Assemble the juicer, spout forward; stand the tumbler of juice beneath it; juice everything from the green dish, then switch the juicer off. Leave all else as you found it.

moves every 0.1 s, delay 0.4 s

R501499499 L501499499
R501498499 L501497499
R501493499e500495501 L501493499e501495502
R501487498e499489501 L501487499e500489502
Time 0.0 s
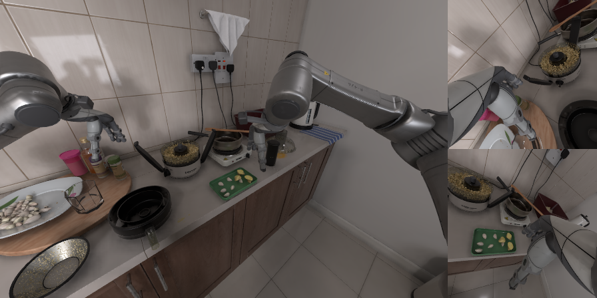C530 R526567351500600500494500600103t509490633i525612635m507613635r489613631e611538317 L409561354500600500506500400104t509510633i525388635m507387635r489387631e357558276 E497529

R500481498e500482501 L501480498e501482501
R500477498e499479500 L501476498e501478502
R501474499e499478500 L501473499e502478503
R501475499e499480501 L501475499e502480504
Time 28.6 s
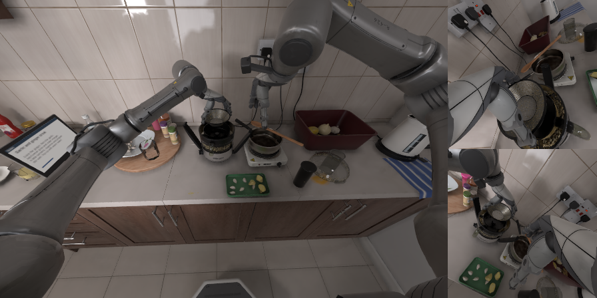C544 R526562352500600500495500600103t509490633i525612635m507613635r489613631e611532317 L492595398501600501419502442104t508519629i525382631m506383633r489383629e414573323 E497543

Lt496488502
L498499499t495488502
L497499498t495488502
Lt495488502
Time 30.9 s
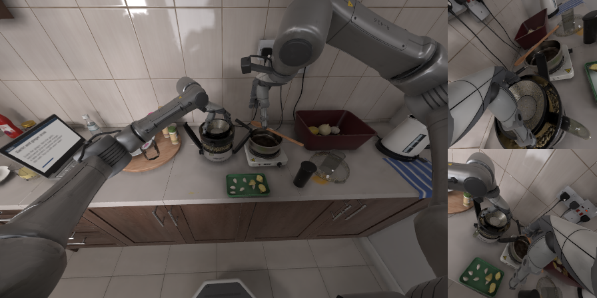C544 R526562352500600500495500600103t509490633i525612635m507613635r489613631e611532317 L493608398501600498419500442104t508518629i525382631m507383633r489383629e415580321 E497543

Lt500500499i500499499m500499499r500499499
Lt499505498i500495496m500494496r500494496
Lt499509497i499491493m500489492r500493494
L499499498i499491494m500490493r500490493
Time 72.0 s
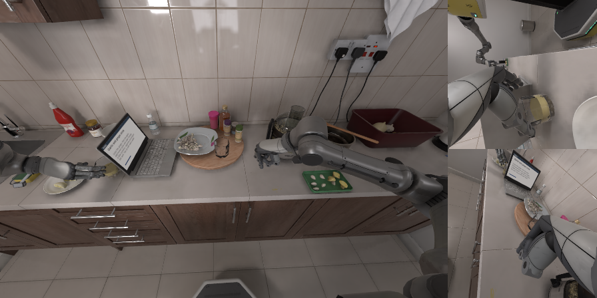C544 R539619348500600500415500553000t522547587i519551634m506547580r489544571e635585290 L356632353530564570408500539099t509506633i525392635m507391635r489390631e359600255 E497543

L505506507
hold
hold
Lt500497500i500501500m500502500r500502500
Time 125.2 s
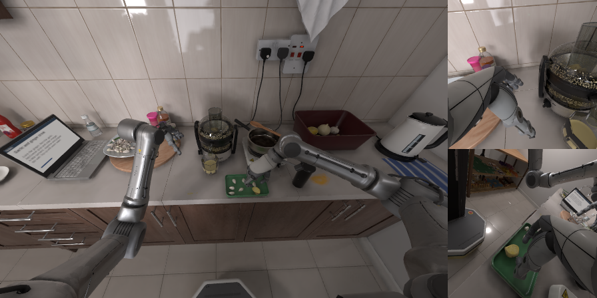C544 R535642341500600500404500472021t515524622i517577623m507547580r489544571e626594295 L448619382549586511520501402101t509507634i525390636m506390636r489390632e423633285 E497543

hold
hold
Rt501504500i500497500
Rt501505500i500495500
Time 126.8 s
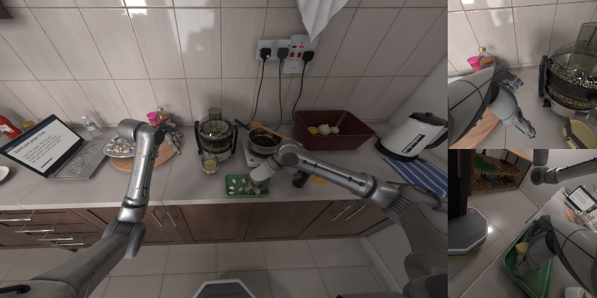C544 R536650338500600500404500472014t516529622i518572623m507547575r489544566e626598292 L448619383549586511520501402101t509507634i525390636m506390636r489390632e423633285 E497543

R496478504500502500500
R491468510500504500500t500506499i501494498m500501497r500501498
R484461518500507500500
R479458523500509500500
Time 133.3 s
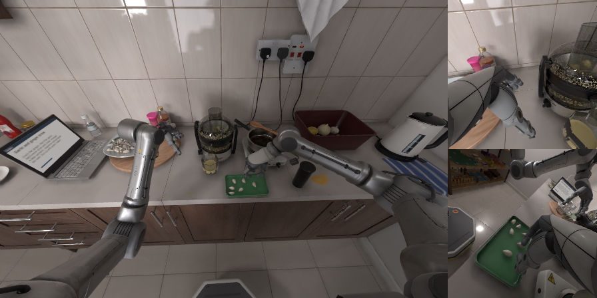C544 R534641350499600500401499487010t517532622i518570624m506547580r489543572e623595298 L448619382549586511520501402101t509507634i525390636m506390636r489390632e423633285 E497543

R500506493
R500514489500501500500
R500517491
R500516495
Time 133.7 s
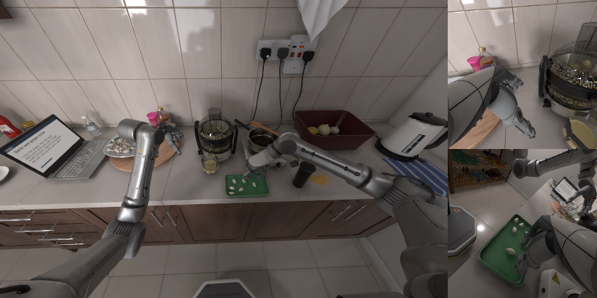C544 R535643350499600500401499486010t517532622i518570624m506547580r489543572e623596297 L448619382549586511520501402101t509507634i525390636m506390636r489390632e423633285 E497543

R500510498
hold
hold
Rt500501500i500498500
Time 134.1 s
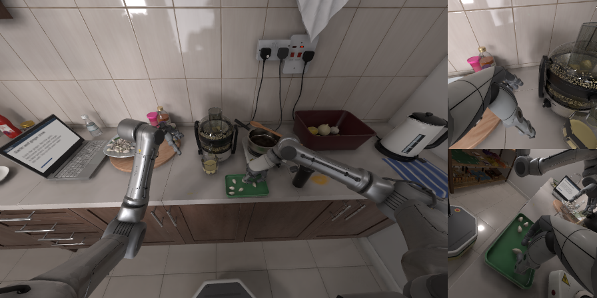C544 R535648347499600500401499487010t517532622i518570624m506547580r489543572e624598294 L448619382549586511520501402101t509507634i525390636m506390636r489390632e423633285 E497543

Rt501505500i501495500
hold
Rt501505500i501495500
Rt501505500i500495500
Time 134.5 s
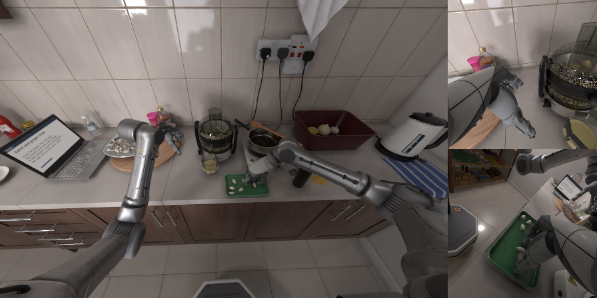C544 R535650346499600500401499487010t517532622i518570624m506547580r489543572e624599294 L448619383549586511520501402101t509507634i525390636m506390636r489390632e423633285 E497543

hold
Rt500501500i499500500
Rt500502499i500498499m500500498r500500498
Rm500500497r500500497
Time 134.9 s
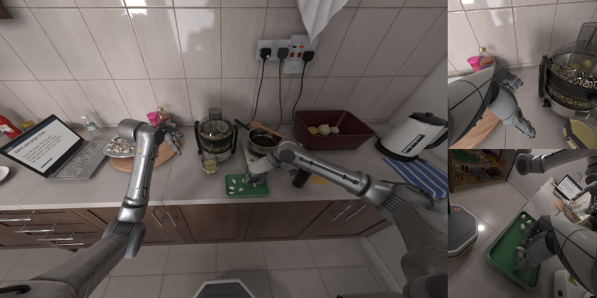C544 R535650346499600500401499487001t518537622i519564624m506547580r489543572e624599294 L448619383549586511520501402101t509507634i525390636m506390636r489390632e423633285 E497543

Rt500503499i500496499m500500497r500500497
Rm500500497r500500497
Rm500500497r500501497
hold
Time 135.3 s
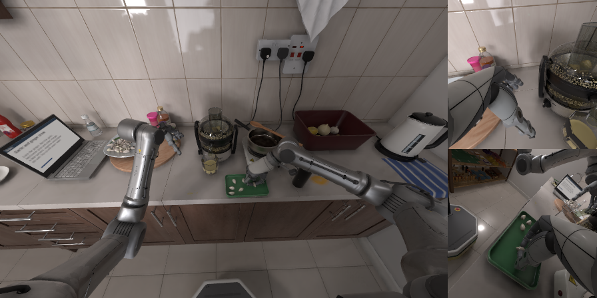C544 R535650346499600500401499487000t518539622i519563624m507547579r489543570e624599294 L448619383549586511520501402101t509507634i525390636m506390636r489390632e423633285 E497543

hold
R499497499
R499492500
R496481502500501499500
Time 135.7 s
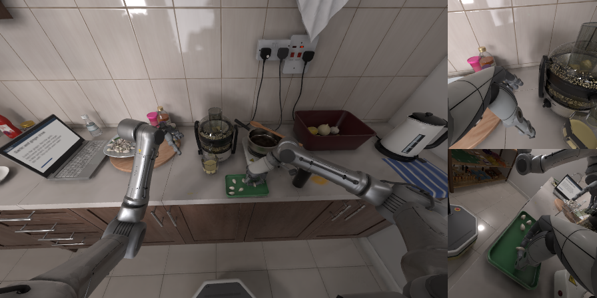C544 R535650346499600500401499487000t518538622i519563624m507547575r489544566e624599294 L448619383549586511520501402101t509507634i525390636m506390636r489390632e423633285 E497543

R492471506500502499500
R485462513500505500500
R479456518500507500500
R477453521500507500500
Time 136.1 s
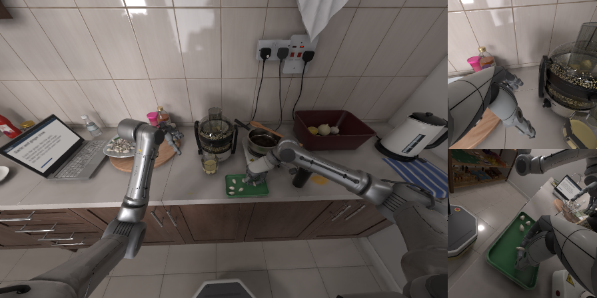C544 R535648347500600500401500487000t518538623i519563624m507547574r489544566e624599294 L448619382549586511520501402101t509507634i525390636m506390636r489390632e423633285 E497543

R476452522500508500500
R476453523500508500500
R477453523500508500500
R477453522501508500500
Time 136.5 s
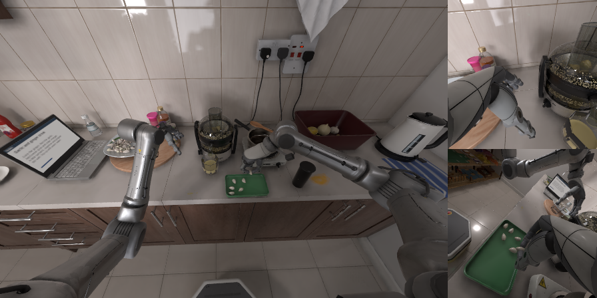C544 R528632353500600500400500495000t518538623i519563624m507547574r489544566e621593301 L448619383549586511520501402101t509507634i525390636m506390636r489390632e423633285 E497543

R476453522501508500500
R476454524500508500500
R476455525500508500500
R475457527501508500500
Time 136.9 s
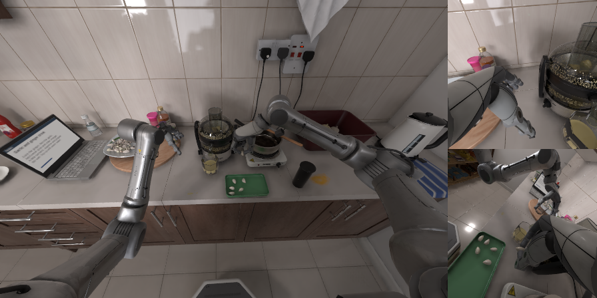C544 R519612363500600499400500507000t518538623i519563624m507547574r489544566e612585313 L448619382549586511520501402101t509507634i525390636m506390636r489390632e423633285 E497543

R474459528501508500500
R473462531501508500500
R473468535501508500500
R472483539501508500500t500504499
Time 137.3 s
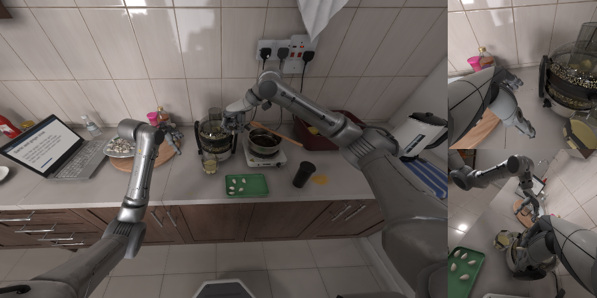C544 R508593374501600499402501518000t518538623i519563624m507547574r489544566e601574323 L448619382549586511520501402101t509507634i525390636m506390636r489390632e423633285 E497543

R474498540501507500500t499504499
R481511531502505500500t499504499
R490518519502504500500t499503499i500498499
R498514508t500501500i500499500
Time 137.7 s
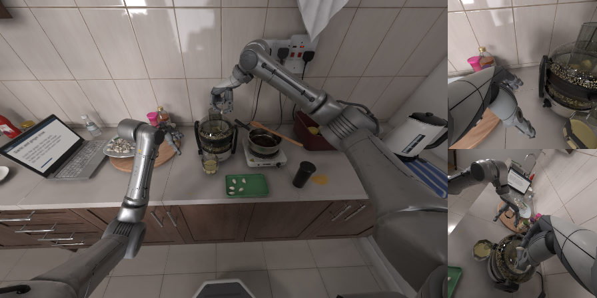C544 R497579388501600499404501529000t518538623i519563624m507547574r489544566e586562331 L448619382549586511520501402101t509507634i525390636m506390636r489390632e423633285 E497543

Rt500499500i500501500
hold
Rt500499500i500501500
Rt500499500i500501500
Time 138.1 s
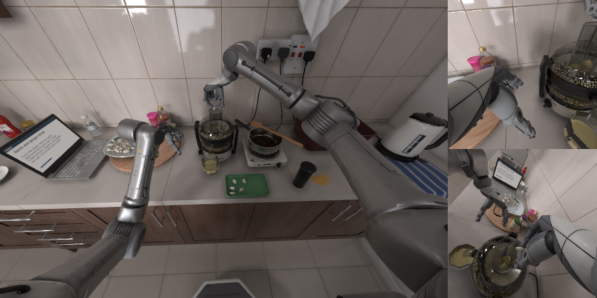C544 R490583400501600499407501536000t518538623i519563624m507547574r489544566e573560334 L448619382549586511520501402101t509507634i525390636m506390636r489390632e423633284 E497543

Rt499497500i499503500
Rt499494500i499505500m500500502r500499502
Rt499495499r500499504
Rm500500505
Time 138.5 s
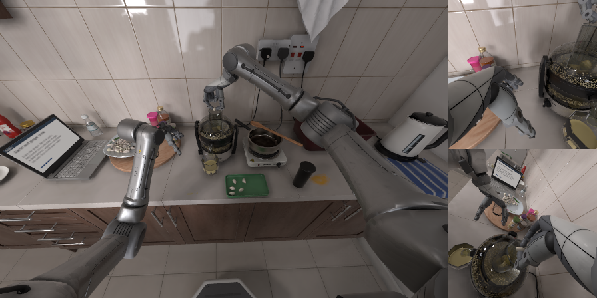C544 R490584400501600500407501536002t517537623i519564624m507547574r489544566e572561334 L448619382549586511520501402101t509507634i525390636m506390636r489390632e423633285 E497543

Rm500500502r500500503
Rm500500502
Rt500501500m500501502
hold
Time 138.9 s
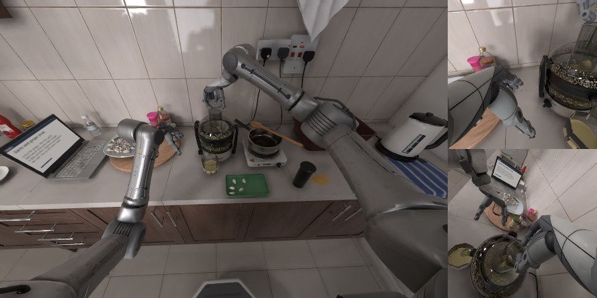C544 R490584400501600500407501536009t517532622i518569624m507547576r489543569e572561334 L448619382549586511520501402101t509507634i525390636m506390636r489390632e423633285 E497543

hold
R503489491500499500500
R508479482500497501500e512492499
R516481469500494501500e525495496
R523492458500492500500
R526510455500491500500
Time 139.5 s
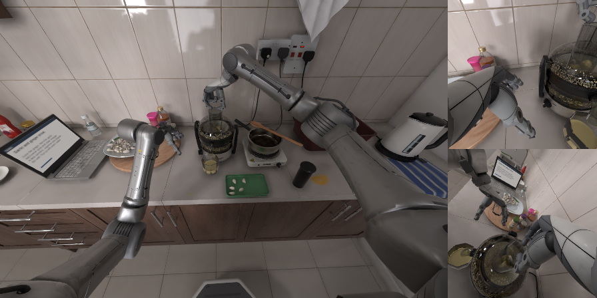C544 R490584400501600500407501536010t517532622i518569624m507547580r489543571e572561334 L448619382549586511520501402101t509507634i525390636m506390636r489390632e423633285 E497543

R525527459499490500500
R523538465498490500500
R522543470498490500500
R521547473499491500500
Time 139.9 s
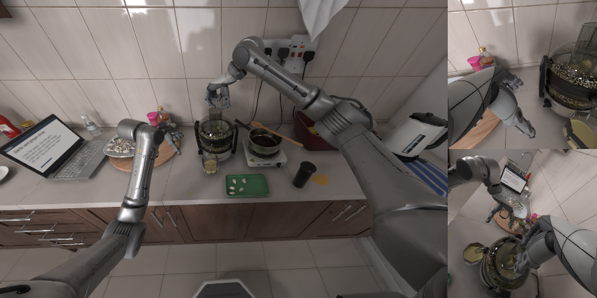C544 R496578389500600501404500529010t517532622i518569624m507547580r489543571e583560332 L448619382549586511520501402101t509507634i525390636m506390636r489390632e423633285 E497543

R519548475499491500500
R518549476499490500500
R518549478500490500500
R518550480500491500500
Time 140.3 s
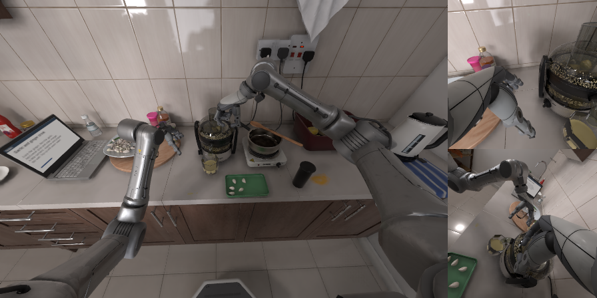C544 R505592374500600500401500516010t517532622i518569624m507547580r489543571e598572325 L448619382549586511520501402101t509507634i525390636m506390636r489390632e423633285 E497543

R517549481500491500500
R517549481499491500500
R516548482499491500500
R512540486500493500500
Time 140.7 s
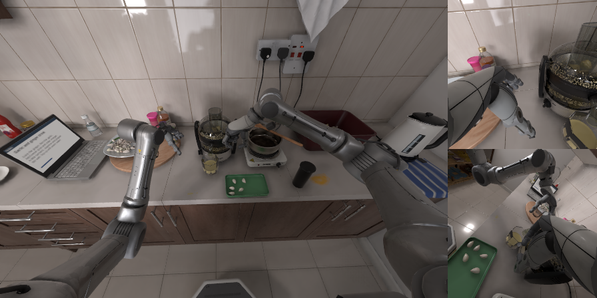C544 R513613365500600500400500502010t517532622i518569624m507547580r489543571e607584317 L448619382549586511520501402101t509507634i525390636m506390636r489390632e423633285 E497543

R508529490500496500500
R504515495500498500500
R501505498
hold
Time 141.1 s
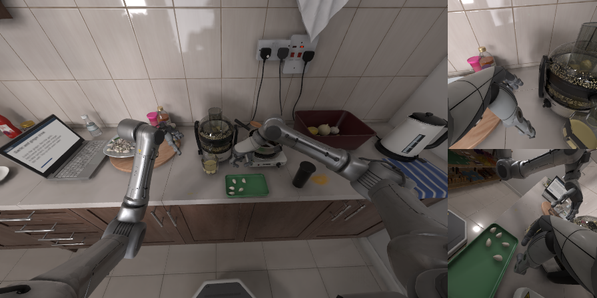C544 R521634357499600500401499489010t517532622i518569624m507547580r489543571e612594308 L448619382549586511520501402101t509507634i525390636m506390636r489390632e423633285 E497543

hold
hold
hold
hold
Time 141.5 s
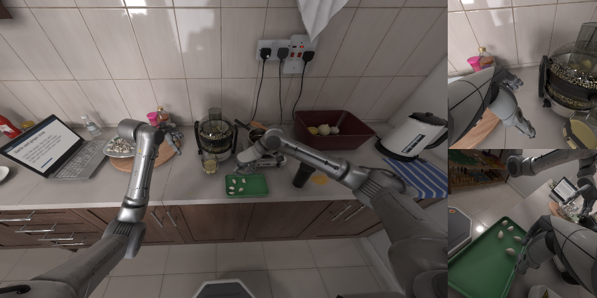C544 R523643355499600500401499485010t517532622i518569624m507547580r489543571e613598305 L448619382549586511520501402101t509507634i525390636m506390636r489390632e423633285 E497543

R499498499
hold
R499499499
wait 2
R502507493500499499500
R503515488
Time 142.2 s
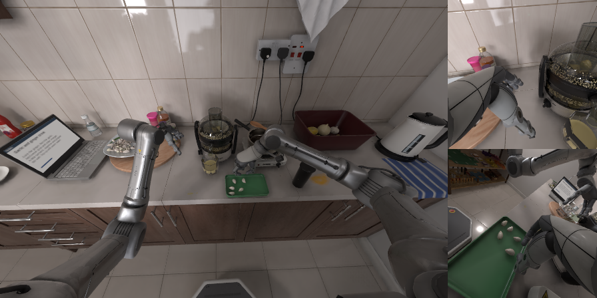C544 R523642355499600500401499485010t517532622i518569624m507547580r489543571e613598305 L448619382549586511520501402101t509507634i525390636m506390636r489390632e423633285 E497543

R503518490501499499500
R501517495
R500510498
hold
R500500499
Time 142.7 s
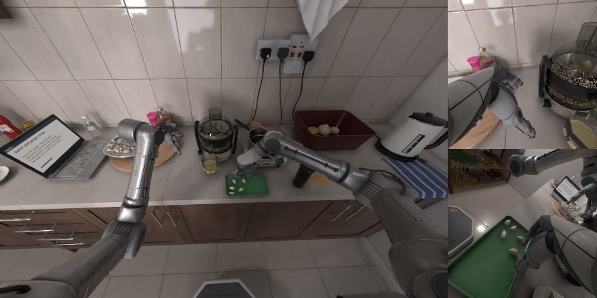C544 R523646353500600500401500484010t517532622i518569624m507547580r489543571e614599304 L448619382549586511520501402101t509507634i525390636m506390636r489390632e423633285 E497543

Rt500503500i500496500
Rt501505500i501495500
Ri501495500
Rt501505500i501495500
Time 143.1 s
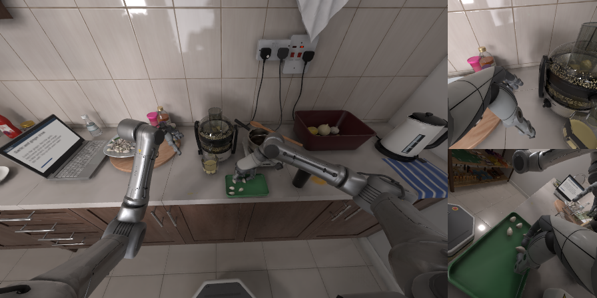C544 R524650352501600500401501483010t517532622i518569624m507547580r489543571e614601302 L448619382549586511520501402101t509507634i525390636m506390636r489390632e423633285 E497543

Rt501505500i500495500
Rt500501500i500499500
Rt500502499i500498499m500500498r500500499
Rm500500497r500500497
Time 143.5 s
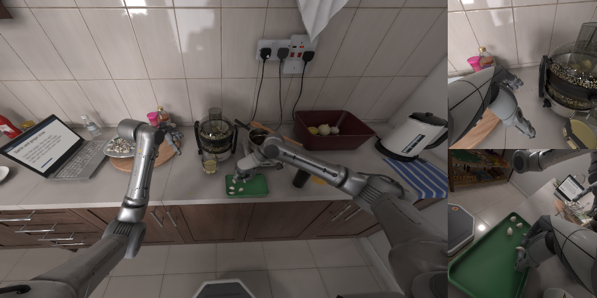C544 R524650352501600500401501483003t517537622i519564624m507547580r489543571e614601302 L448619382549586511520501402101t509507634i525390636m506390636r489390632e423633285 E497543

Rt500504499i500496499m500500496
Rm500500497r500500497
hold
Rm500500498r500501498
hold
